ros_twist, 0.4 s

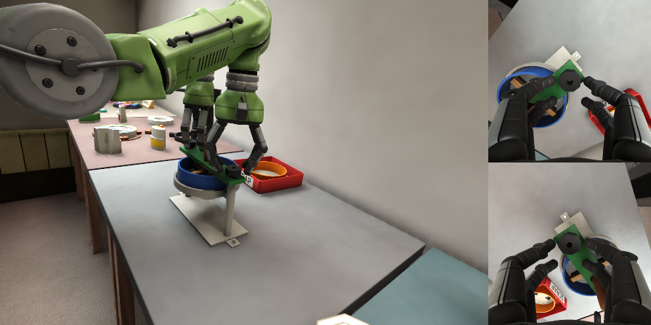R 443 -90 165, 0 0 -100, -87 49 0, 40, tips 18 -28 147, 18 28 146, -18 27 146, -18 -27 147. L 442 78 165, -1 0 -100, 63 78 0, 40, tips 18 28 147, 18 -28 146, -18 -28 147, -18 27 146. Base. Camera 161 -502 355, 56 75 -34, 82 -56 11

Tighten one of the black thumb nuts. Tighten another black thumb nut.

right_twist: {linear: {x: -0.035, y: 0.001, z: 0.000}, angular: {x: 0.00, y: 0.00, z: 1.99}}
right_gripper: {position: 0.040}
right_thumb: {thumb_x: 0.000, thumb_y: 0.000, thumb_z: 0.000}
right_index: {index_x: 0.000, index_y: 0.000, index_z: 0.000}
right_middle: {middle_x: 0.000, middle_y: 0.000, middle_z: 0.000}
right_ring: {ring_x: 0.000, ring_y: 0.000, ring_z: 0.000}
left_twist: {linear: {x: 0.008, y: 0.033, z: 0.002}, angular: {x: 0.00, y: -0.01, z: 1.90}}
left_gripper: {position: 0.040}
left_thumb: {thumb_x: 0.000, thumb_y: 0.000, thumb_z: 0.000}
left_index: {index_x: 0.000, index_y: 0.000, index_z: 0.000}
left_middle: {middle_x: 0.000, middle_y: 0.000, middle_z: 0.000}
left_ring: {ring_x: 0.000, ring_y: 0.000, ring_z: 0.000}
cmd_vel: {linear: {x: 0.000, y: 0.000}, angular: {z: 0.000}}
